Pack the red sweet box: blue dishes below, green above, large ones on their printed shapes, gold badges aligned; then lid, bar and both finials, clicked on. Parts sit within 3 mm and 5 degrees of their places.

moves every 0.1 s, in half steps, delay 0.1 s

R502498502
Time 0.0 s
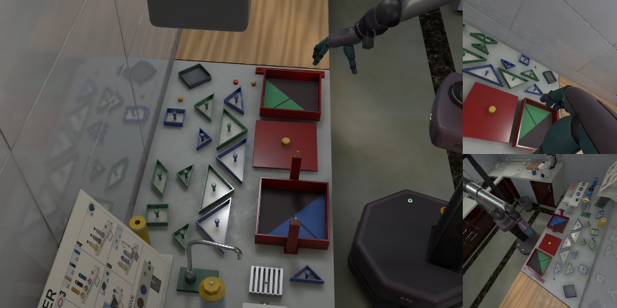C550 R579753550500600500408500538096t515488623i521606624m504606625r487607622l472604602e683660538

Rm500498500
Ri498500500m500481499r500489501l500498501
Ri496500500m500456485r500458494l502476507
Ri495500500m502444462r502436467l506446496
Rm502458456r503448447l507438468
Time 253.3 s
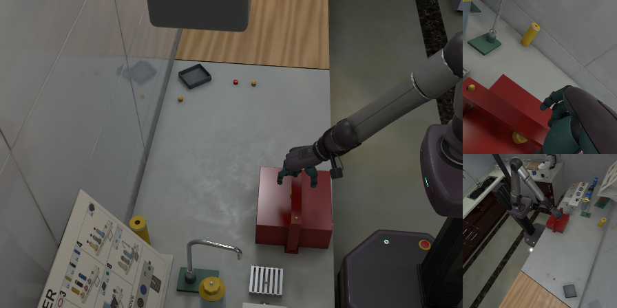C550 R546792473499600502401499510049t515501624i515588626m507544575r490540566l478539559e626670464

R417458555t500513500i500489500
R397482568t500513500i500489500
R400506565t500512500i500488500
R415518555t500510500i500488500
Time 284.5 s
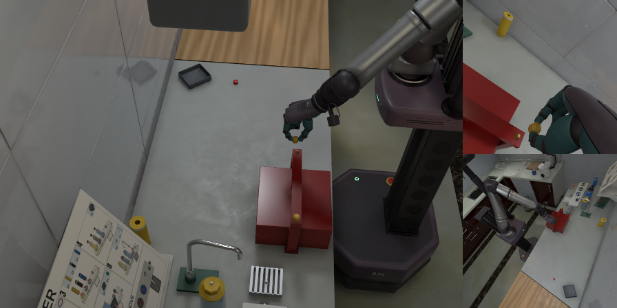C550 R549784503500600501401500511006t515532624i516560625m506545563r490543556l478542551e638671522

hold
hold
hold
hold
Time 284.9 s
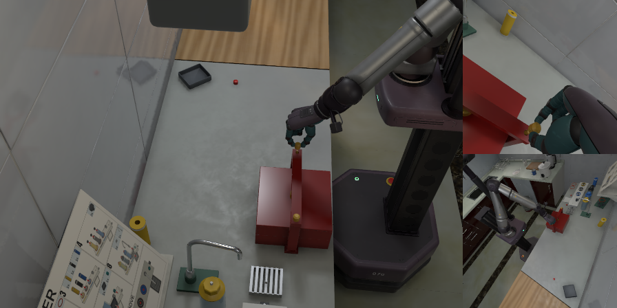C550 R550786502501600500401500511006t515532624i516560625m506545563r490543556l478542551e638673520

hold
hold
hold
hold
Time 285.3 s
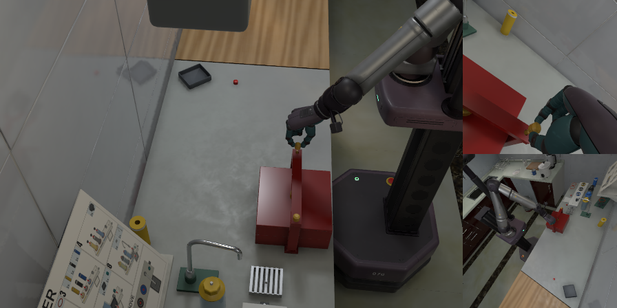C550 R550786502501600501401501511006t515532624i516560625m506545563r490543556l478542551e638673520

hold
R501500504
R503504504
R503508504
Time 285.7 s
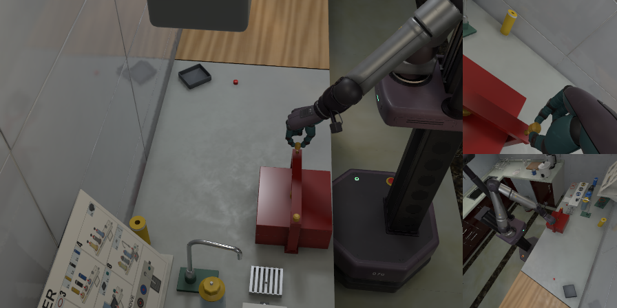C550 R550786502501600501401501511006t515532624i516560625m506545563r490543556l478542551e638673520

R502512502
R502514502
R502514502
R503514504
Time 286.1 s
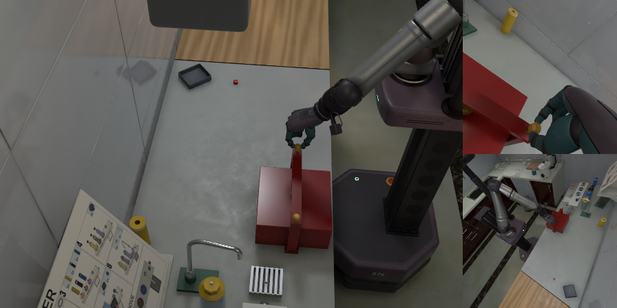C550 R550788502501600501401501511006t515532624i516560625m506545563r490543556l478542551e638674519

R502514502
R500514502
R500512502
R500510502
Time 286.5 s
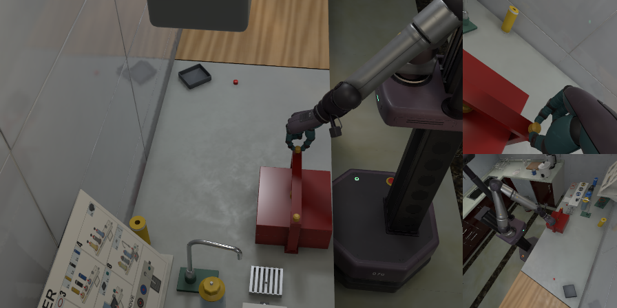C550 R550791502501600500401501511006t515532624i516560625m506545563r490543556l478542551e637675517

hold
hold
hold
hold
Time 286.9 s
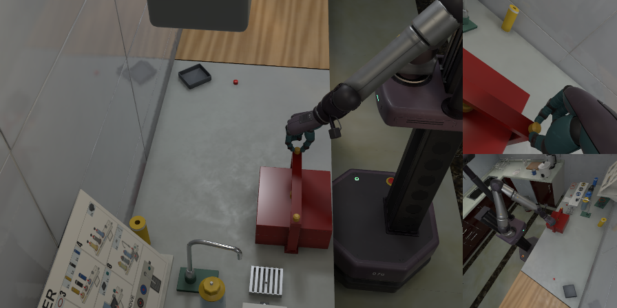C550 R550792502501600500401501511006t515532624i516560625m506545563r490543556l478542551e637676516

R502498502t501505499i501495499
R502496502t501500500i500499500
R502494502t500498500i500502500
R500490502t500497500i500503500
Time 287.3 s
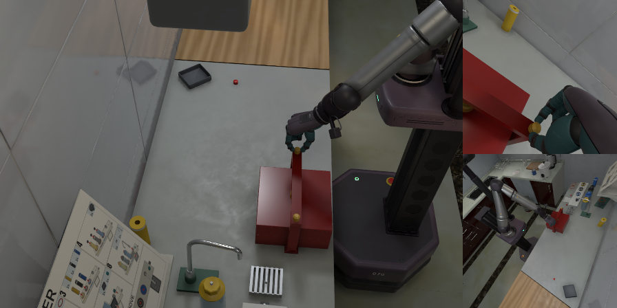C550 R550791502501600500401501511009t515530624i516562625m506545563r490543556l478542551e637675516

R500488502
R500484502
R500484502t500505500i500495500m500498511r500497510l501497509
R500484502
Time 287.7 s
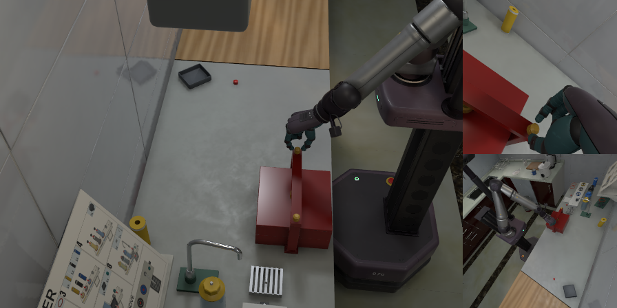C550 R550789502501600501401501511007t515531624i516562626m507544568r490541560l479540555e638674518

R500486502i500494500r500498509
R500488502t500504500i501494500
R502490502t500504500i501494500
R502496502i501494500
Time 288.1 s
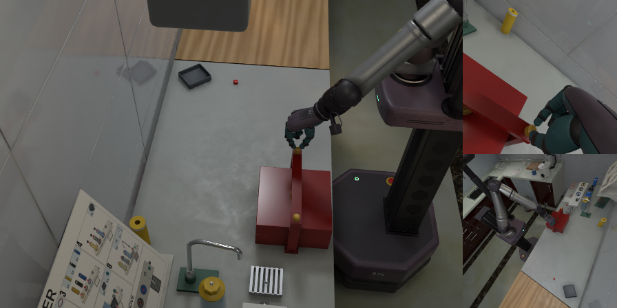C550 R550787502501600500401501511000t515536624i516554626m506543574r490540566l479539560e638673519

Rt500504500i500495499
R502502502t500504500
R500506502t500504500
R500508502t500505500
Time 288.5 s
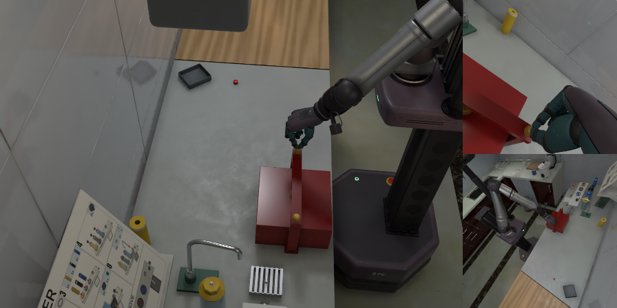C550 R550788502501600500401501511000t515539625i517552625m506543574r490540566l479539560e638673519

R500510502t500502499i500498499
R502510502t500505498i501494498m500500498r500500498l500501498
R502512502t501510496i502489496m500500497r500500497l500500497
R502514502t501512496i502487496m500500497l501500497
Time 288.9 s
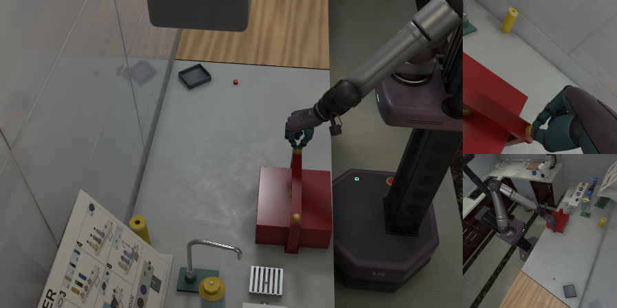C550 R550789502500600500401500511000t515540624i517551625m506544572r490540565l479539558e638674518

R503518504t501511496i502489496m500500497r500500497l501500497
R503520504t501507498i501492498m500500497r500500497
R503522504m500500497l500500498
R503526504
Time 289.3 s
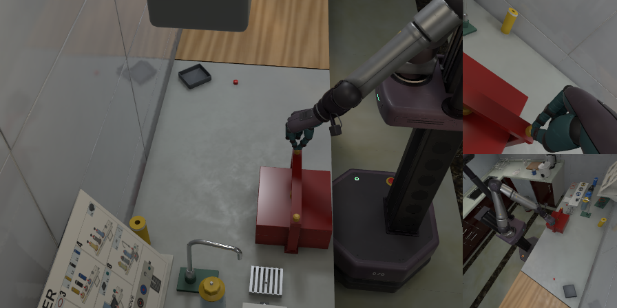C550 R550789502500600500401500511000t514540624i517550625m507544568r490540561l479539555e637674518

R500500502500500500500r500501498l500501499
hold
Ri501495498r500501499
Rm500500501r500500501l500500501
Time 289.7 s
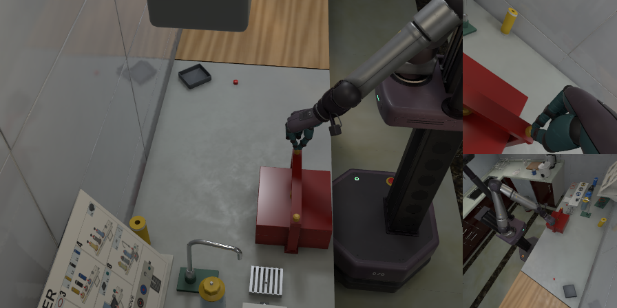C550 R550789502500600500401500511000t514539624i517549625m507544568r490541560l479540554e638674518

Rr500500502
Rm500500502
R505500503t501507498i500497499l500500501
R505498503t501501500i499504501m500500503r500500502l500500502
Rt501492500i498515502m500500504r500499503
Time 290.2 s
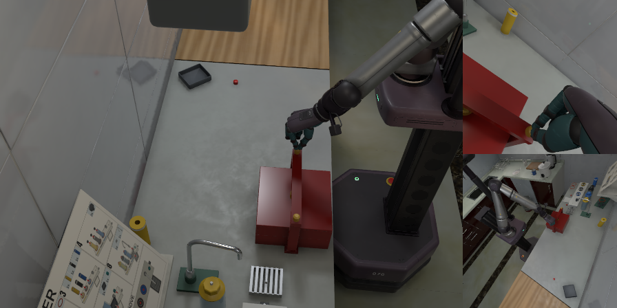C550 R550789502500600500401500511000t514538625i517550625m507543571r490541562l478540556e638674518

R503496504t501489500i498518501m500500504r500499504l500500502
Ri498518501r500500502l500500502
R500500502i499510498r500500502
R500506502i500502499
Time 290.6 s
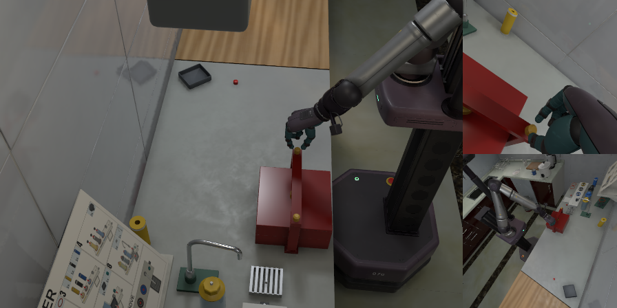C550 R550788502500600500401500511012t515529624i515567626m507544574r490540565l478540558e638674518

R502516502l500499501
R502520502l501499501
R502520502
R502514502t500505500i501494500
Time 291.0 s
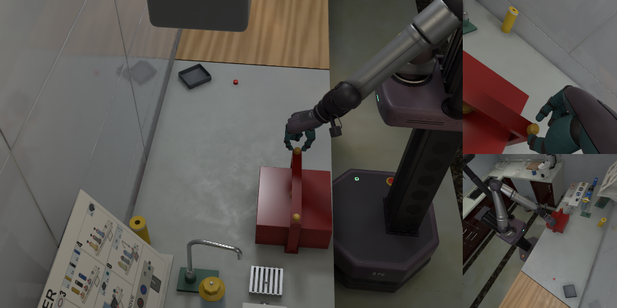C550 R550791502500600500401500511012t515528624i515566626m507544574r490540566l479539560e637675516

R500510502
Ri500493500
R500500502t499500500i500493500
R500496502t500504499i500495499
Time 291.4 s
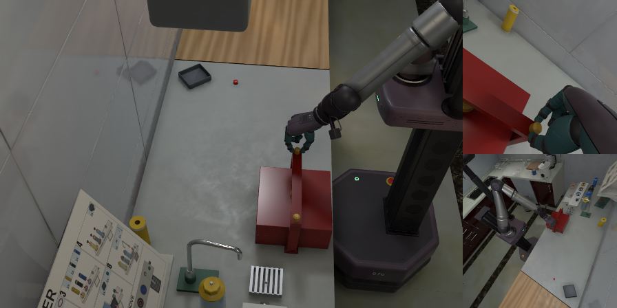C550 R550792502500600500401500511006t515531625i515561626m507544574r490540566l479539560e637676515

R502492502t500509498i501492497m500500498r500501498l500500498
R502492502t501514496i502489495m500500497r500500497
Rt501513496m500500497l501500497
Rt501514496i502487496m500500497r500500497
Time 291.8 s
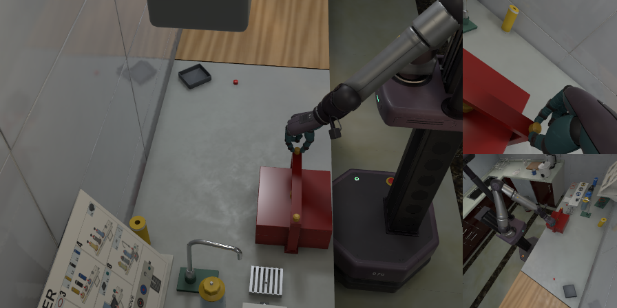C550 R550792502500600500401500511005t515532624i516560626m507544571r491540564l479539557e637676516

Rt501513496m500500497r500500497l501500497
Rm500500497
Rm500500497r499500497l500500498
Rm500500497l500500498
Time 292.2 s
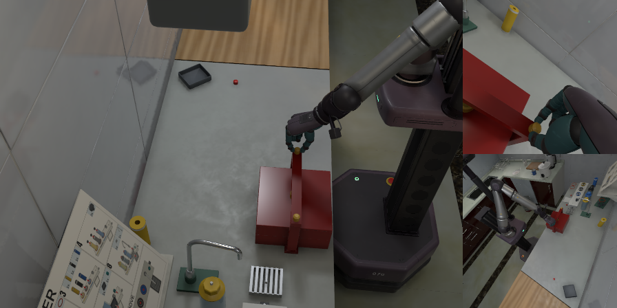C550 R550792502500600500401500511005t515532625i515560626m507544567r490540560l479539554e637676516

Rt500507498i501493498m500500499r500500499l500500499
R502492502t500501500i500499500m500500501r501500501l500500501
Rt500498500i500502500m500500502
R502492502t500496500i499504500
R502488502t500494499i499507499m500500502r500500502l501500501
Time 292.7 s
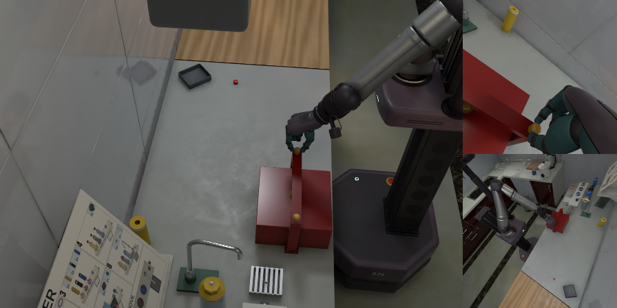C550 R550791502500600500401500511008t515530625i515562626m507544568r491540561l479539555e638675516

R502478502t500496499m500500502r499500503l500500502
R500460502t500493500i500508500r499501503
R503442504t500483500i500517500m499500502r499500503l500500502
R508426503t500472501i500527500m499500502l500500502
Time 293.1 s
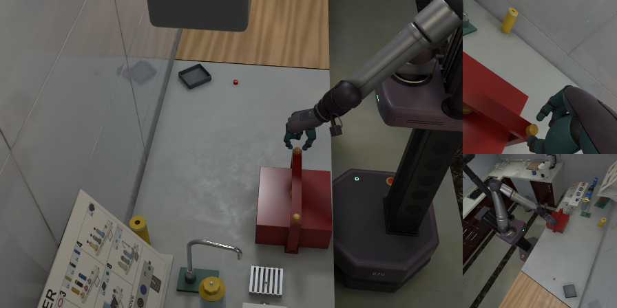C550 R550786502500600500401500511023t515521624i515573626m507544570r490540564l479539557e639673520

R524414500t500470500i500532498m500500502r500500502
R546410497t500476498i500523498m500500503l500500502e544456591
R570416494i501512498e540454607
R586430493t500495499e528456621
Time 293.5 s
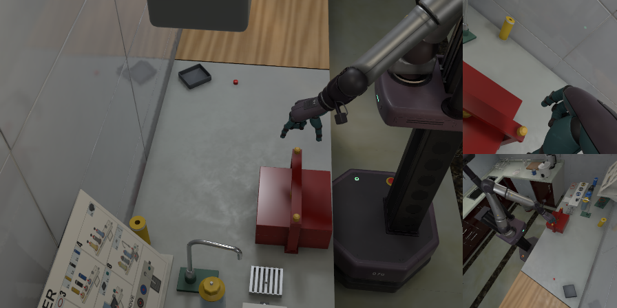C550 R556773501500600500401500511071t515489623i515605624m506544574r490540566l479539559e645666533

R592442495e508462626
R586454495e493472616
R572464495e486480595
R552476496e485490565
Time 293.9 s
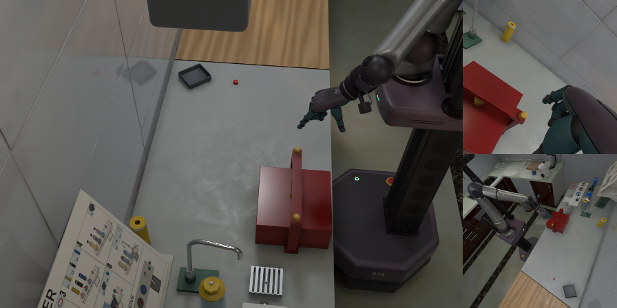C550 R569765500500600500401500511072t515488623i515606624m506544574r490540566l479539559e646661552

R530486500
hold
hold
hold
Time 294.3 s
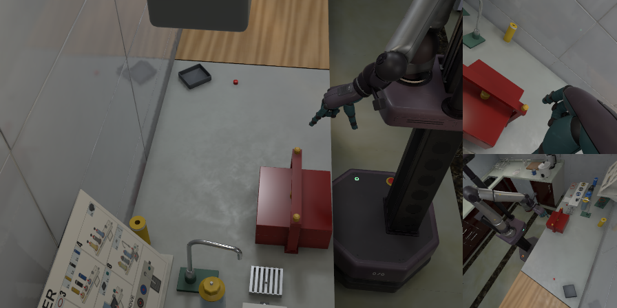C550 R573763500500600500401500511072t515488623i515606624m506544574r490540566l479539559e645660557

hold
hold
hold
hold
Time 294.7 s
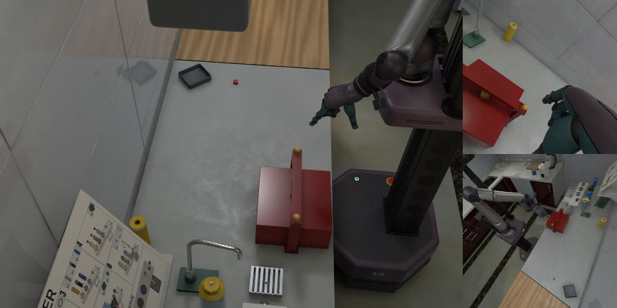C550 R573763500500600500401500511072t515488623i515606624m506544574r490540566l479539559e645660557

hold
hold
hold
hold
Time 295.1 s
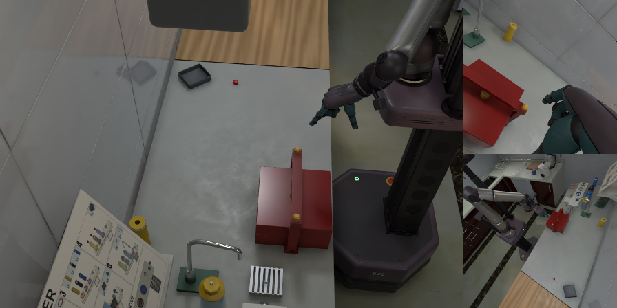C550 R573763500500600500401500511072t515488623i515606624m506544574r490540566l479539559e645660557

done
